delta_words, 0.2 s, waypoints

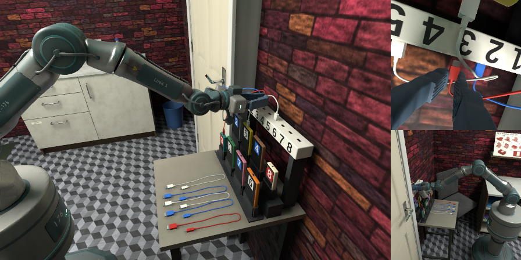R 218 325 724, 93 15 34, -34 -2 94, 13. Base. Camera 1360, -3 52 85, 100 6 0

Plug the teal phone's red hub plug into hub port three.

R right 3 down 4 tipleft 1 close 13 B500500500
